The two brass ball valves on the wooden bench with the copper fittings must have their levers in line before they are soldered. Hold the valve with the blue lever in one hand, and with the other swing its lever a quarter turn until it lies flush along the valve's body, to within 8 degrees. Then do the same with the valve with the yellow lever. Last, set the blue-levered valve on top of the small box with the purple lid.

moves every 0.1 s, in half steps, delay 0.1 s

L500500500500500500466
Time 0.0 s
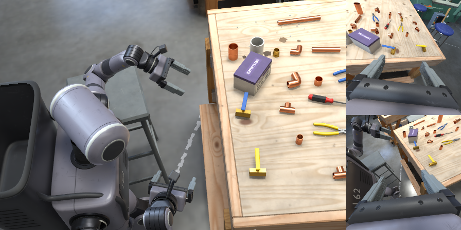C553 R475787401517556581597505477094e467806304 L481808511582553479477496403094e387828543

L516510507
L543524519
L567536526
L579540529502500500500
L575550520
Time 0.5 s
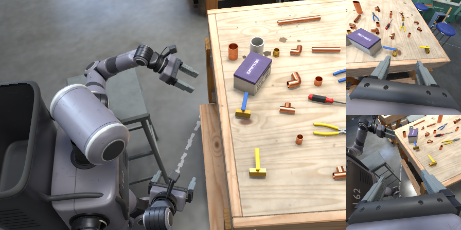C553 R475787401517556581597505477094e467806304 L494815515582554479477497403060e390823546

L564564500502500498500
L558570488502502498500
L558570486
L560566494502500500500e542490507
L562562502e554532490
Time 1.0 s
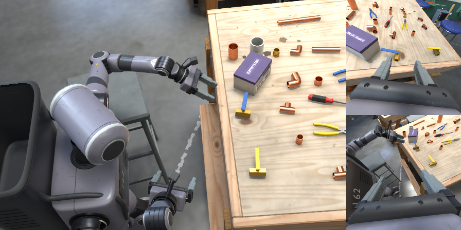C553 R475787401517556581597505477094e467806304 L510833514581554479476498403060e398816550

L568562506502500500500
L570562506
L564554504
L548542502
L528526501502500498500
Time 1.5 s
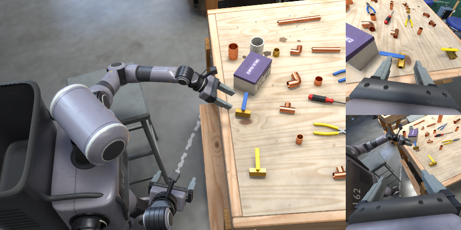C553 R476787401517556581597505477094e467806304 L526848516581555480476499403060e412830543

L512510500
L504502500500500500500
hold
L500500500
L500504500
L502520498
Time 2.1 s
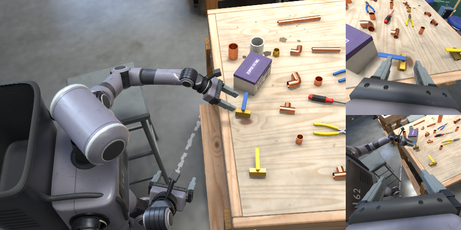C553 R475787401517556581597505477094e467806304 L528849516581554480476500403060e414831542

L506540496
L514554494
L520554493
L528542491
L530526491
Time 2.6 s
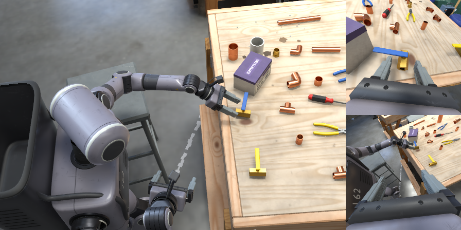C553 R475787401517556581597505477094e467806304 L531861514581554480476500403060e417837538

L524516493
L514510498
hold
hold
L500500500500500500460
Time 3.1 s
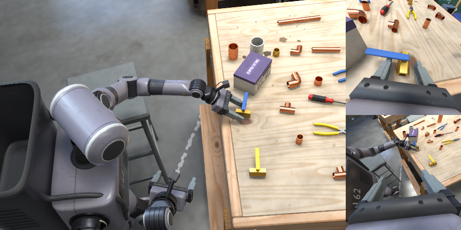C553 R475787401517556581597505477094e467806304 L536864513581554480476500403060e420839535

L500500500500500500460
L500500500500500500460
hold
hold
L500500500500500500490
L500500500500500500490
L500500500500500500490
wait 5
R504502502500502500460 L500474500
R512502506500502502460 L500446496502502500500
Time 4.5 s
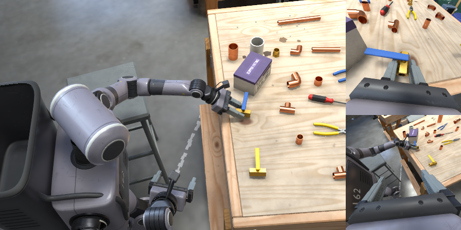C553 R476787401517556581597505477094e467806305 L536864513581555480476500403033e420838536

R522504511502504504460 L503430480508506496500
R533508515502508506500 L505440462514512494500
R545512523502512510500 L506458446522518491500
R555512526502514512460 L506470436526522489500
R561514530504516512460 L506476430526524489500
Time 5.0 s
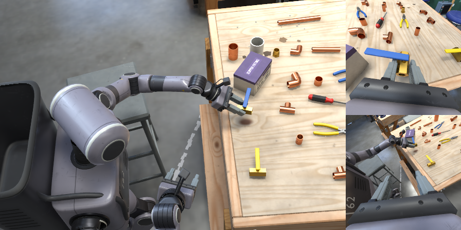C553 R484789406519556581595511470041e471807309 L537850504582554478466514407033e425836536

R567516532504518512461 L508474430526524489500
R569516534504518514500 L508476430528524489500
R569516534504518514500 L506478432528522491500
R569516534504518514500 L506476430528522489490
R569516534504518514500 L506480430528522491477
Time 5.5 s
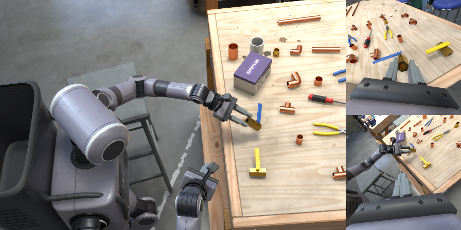C553 R502793414524556579587524456000e476809318 L538843486581552474451539422023e433836531

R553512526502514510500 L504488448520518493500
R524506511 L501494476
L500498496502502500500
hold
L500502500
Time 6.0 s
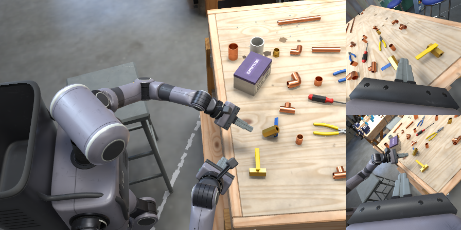C553 R511796418527556578582529450000e478809322 L539841477581552472445550433000e437835529

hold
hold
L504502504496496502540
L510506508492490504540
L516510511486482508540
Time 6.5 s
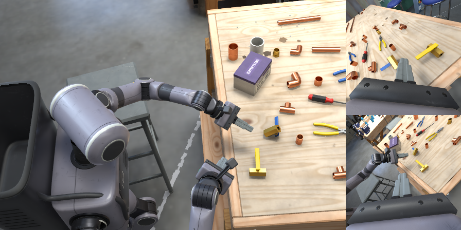C553 R511796418527556578582529450000e478809322 L540841477581552473446548431000e438836529

L520514513480476511540
L523514517478474511523
L523514517478474511500
L525514517478474511500
L525514515478474511500
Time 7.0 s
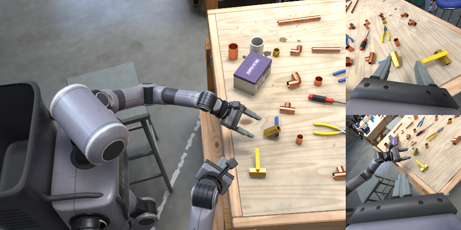C553 R511796418527556578582529450000e478809322 L545845481581556481459529414062e441839523

L523514517480474511500
L523514517480474511500
L523514515480476509500
L520512513480478509500
L516512511484480509500
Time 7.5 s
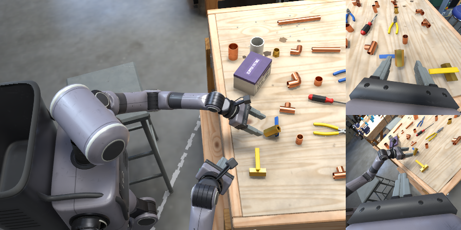C553 R511796418527556578582529450000e478809322 L552849485579561488479509403062e446840516

L512508510488484506500
L508506508492490504500
L506502506496494502500
hold
hold
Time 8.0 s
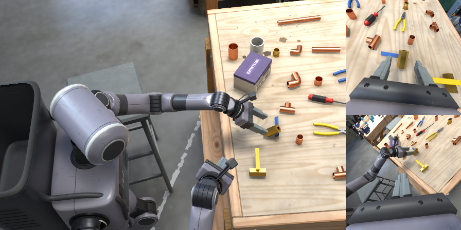C553 R511796418527556578582529450000e478809322 L554850488577563491489500401062e448840514

hold
L512526500500498500500
L526548499
L534550497
L536534497
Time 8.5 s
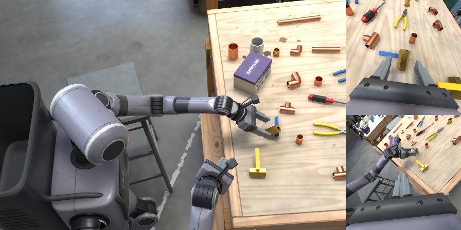C553 R511796418527556578582529450000e478809322 L559858487577563492490500400062e449841511

L528526497
L520518497
L510508500
hold
hold
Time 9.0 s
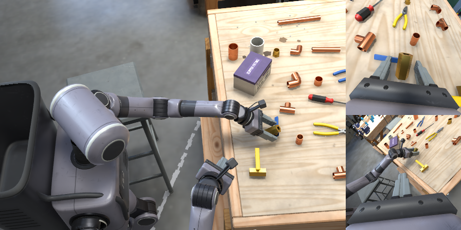C553 R511796418527556578582529450000e478809322 L563862487577563492490500401062e452840508

L500500500500500500460
L500500500500500500460
L500500500500500500460
hold
hold
L500500500500500500462
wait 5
R504502504502502504540 L500472500500500498500
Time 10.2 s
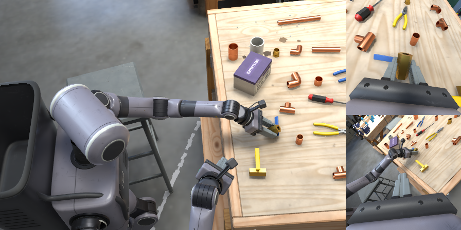C553 R511796418527556578582529450000e478809322 L563862487577563492490500401033e452840508

R508506508504504508540 L498444496498500496500
R512510514509506516540 L492428486492506490500
R517514519513508522540 L483436475487512484500
R523518523517512527540 L479446469483516479500
R525518525517512529540 L477452463479516475500
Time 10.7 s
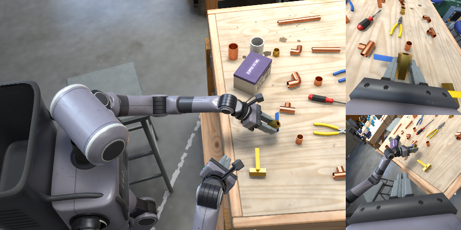C553 R514798422524553581574543449034e478813325 L561848483581556484484494401033e450840512

R525518525517512529540 L475454461479518475500
R525518525517512527527 L475454461479518475500
R525518523517514527500 L473454461479518475500
R525518523517514529500 L471456461479518475500
R525516525517512529500 L471456461479518475500
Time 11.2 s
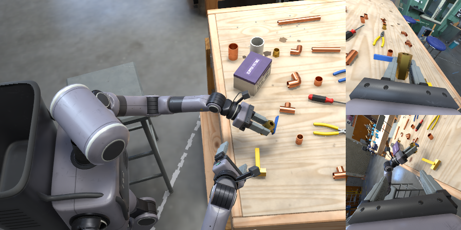C553 R521803428521546586553569450086e479819330 L554836473587531462466481408033e441845515

R527516525517512529500 L473454461479518475500
R527516523517512527500 L473454463481518475500
R525518525519512527500 L471454463481518475500
R525518525519514527500 L469456463479518475500
R525518525517514529500 L471460467481518477500e490504504
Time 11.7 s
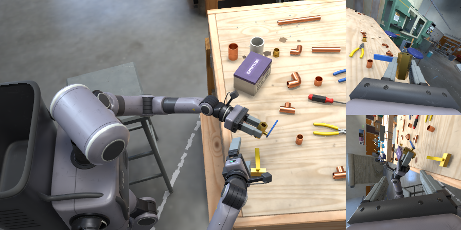C553 R528808435519537591526587459086e478824337 L546824463583502444446475419033e437847518

R527516523517512529500 L475464473483514481500e494508494
R527518523517512529500 L481470477487510484500
R527518523517512527500 L487480484492508488500
R525516521515512526500 L492488490494506492500
R521512517513510522500
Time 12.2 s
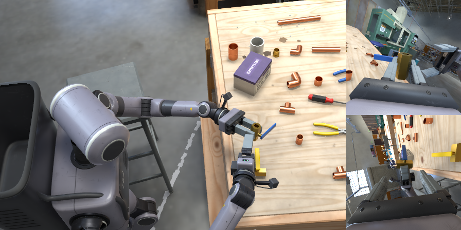C553 R535813442521528594498596472086e478828344 L541817457576484437435475429033e435850515

R516508513511508518500 L498496498
R512506510506506512500
R506504506504504506500
R502502502
hold
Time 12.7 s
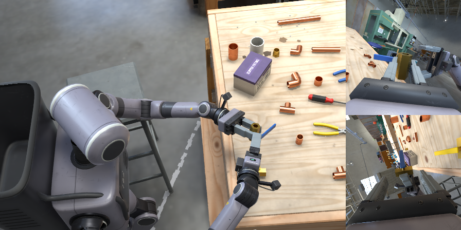C553 R538815444524524594485597480086e477830347 L541817456575482436434475429033e435850514

R500500500
hold
R500502504
R499508526498500500500
R500514548498500498500
R504514556
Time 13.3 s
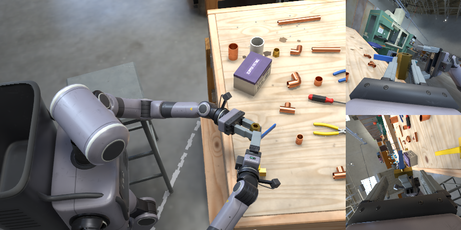C553 R538816450524524594485597479086e478829351 L541817456575483436434475429033e435850514

R508512548
R509508534
R507506524
R502502512
hold
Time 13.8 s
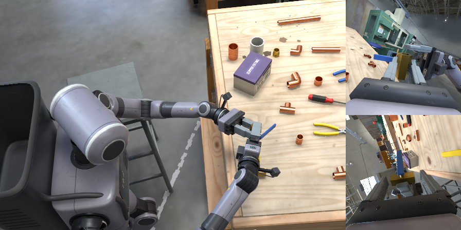C553 R540819458524524594486597479086e478828358 L541817456575482436434475429033e435850514

hold
R500500500498502500460
R500500500498502500460
R500500500500500500460
hold
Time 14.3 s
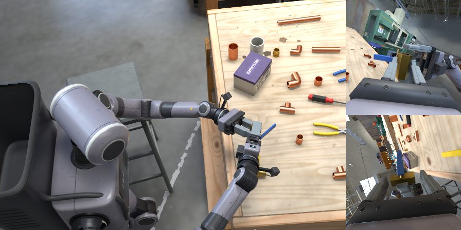C553 R540818458524525594486597478062e479827358 L541817456575483436434475429033e435850514

R498500500500500500460
R498500500500500500490
R498502500500500500490
R500502500500500500490
hold
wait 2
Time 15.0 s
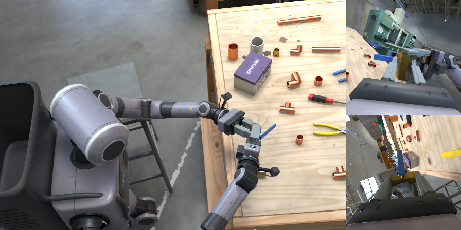C553 R540818458525524594486597479059e479828358 L541817456575483436434475429033e435850514

hold
L500498500498500500527
hold
hold
hold
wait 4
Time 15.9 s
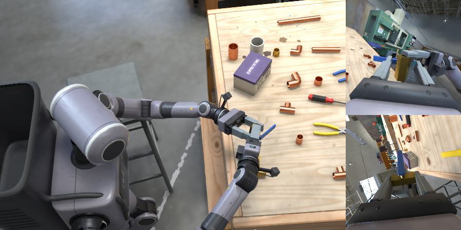C553 R540819458525525594486597478059e479828358 L541817456575482436434474429060e435850514

hold
R498498498500498496500 L481506517
R498498496496498492500 L459510533502500500460
R498502494492496486500 L449510542506502502460
R498502492489494480500 L453506536510504504460
R498506486487494476500 L471500523518508507500
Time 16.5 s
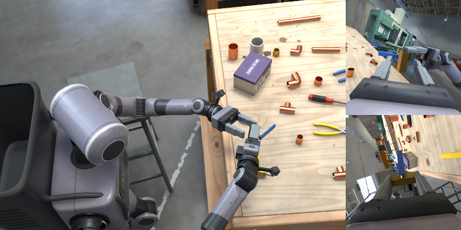C553 R539819457524527593494596474059e479827357 L533818463575485435434476429046e426849522

R495506484485492470500 L486494506524510509470
R493506484483492469500 L498490498526512511500
R495506484483492469500 L502490496528512513500
R495504484483492469500 L504488496528512513500
R495506484483490469500 L504490498528512513500
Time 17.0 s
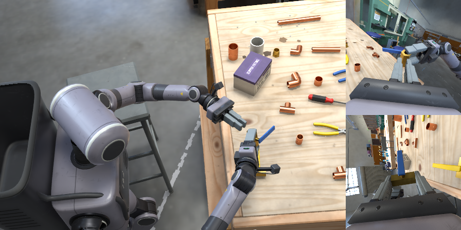C553 R538821453526534590521589460059e480825352 L530817464568508427429485431000e432836532

R496504486483490471500 L502492498530512513500
R496506486483492469500 L500490496530512513500
R495504484483492469500 L500490496528512513500
R497504482483492469500 L502488498528512513500
R497504484483492471500 L502488500528512513500
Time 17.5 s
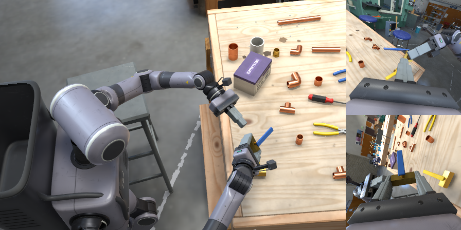C553 R537822449529541586548572449059e480823347 L531814464558535426423494437000e442825533

R495504484483492469500 L500490498528512511500
R495504484483490469500 L500492498524510509500
R497504484485490468500 L500492500518508507500
R498506486485492470500 L500494500512504506500
R495506484483492471500 L500498500508502504500
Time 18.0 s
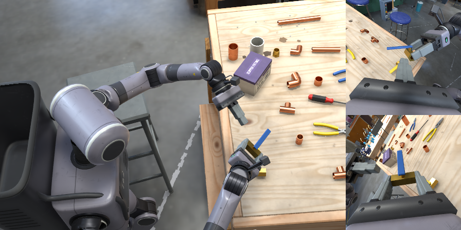C553 R537824445535545582570546445059e480822342 L531812464547555431418500443000e450817531

R495502484483492469500
R497504484483492469500
R498502486483492471500
R498502486485492472500
R498502488487492476500
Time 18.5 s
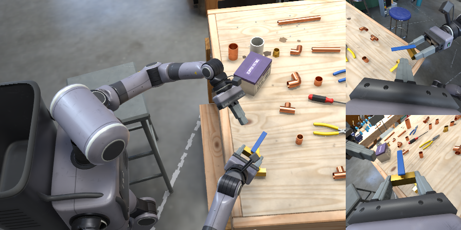C553 R536825441542547577582516446059e480820337 L531812464546557432417500444000e450816530

R498504490489494480500
R498500494494498486500
R498500496496498492500
hold
hold
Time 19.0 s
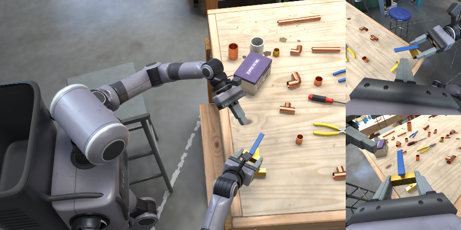C553 R535826439545547576586500449059e480819335 L531812464546557432417500444000e450816530

hold
R500498500 L511510484
L525522467
L540532453
L548530450
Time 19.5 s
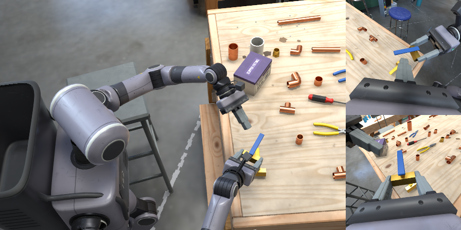C553 R535826439545548575586500448059e480819336 L536816458546557432417500444000e454817526

L551520456
L549508468
L547502470500500500500
R494496504502496498500 L545502467
L539502459
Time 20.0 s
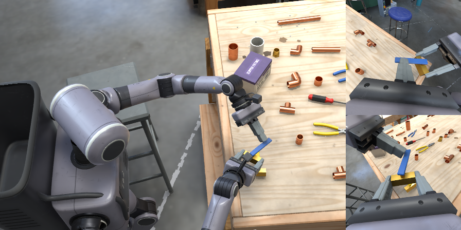C553 R536826438546548574585501447059e480819336 L548819448545558432417499445000e464815514

L533500455
L522500449
L514502448
L506502450
L499500456
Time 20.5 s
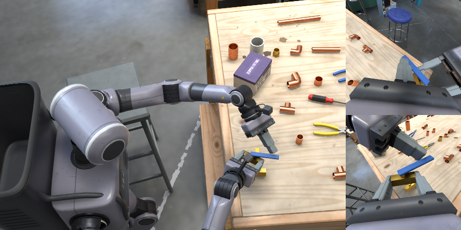C553 R536826438546548575585501447059e480820335 L553819436546558432417500444000e469813505

L495502466
L495500472
hold
L498500490
hold
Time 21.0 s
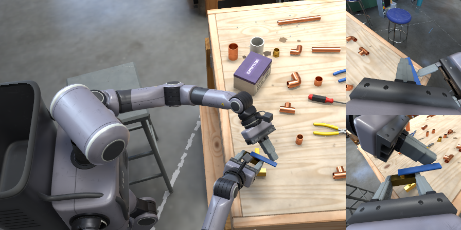C553 R536826438547547575584501447059e480820335 L553819431546558433417500444000e469813503

hold
R491504520 L499492516
R489514536500492498500 L497484540
R488532560 L494474566
R490544574500494500500 L491472582
R485552587502494500500 L487470586
